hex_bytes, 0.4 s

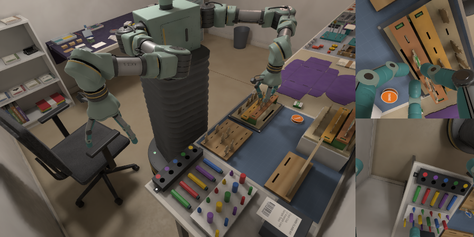R -249 473 456, 0 100 0, 85 0 53, 142, tips 0 -82 147, 71 41 147, -71 41 147. L 361 635 785, -5 100 3, -74 -6 67, 19, tips 0 18 147, 15 -9 146, -15 -9 147. Base. Camera 781, -6 68 73, 100 9 0

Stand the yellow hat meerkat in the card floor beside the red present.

800800800800800800000800800800800800800800800800BBD7FD6FB8097F9826DDC800800800800800800800800800800800800
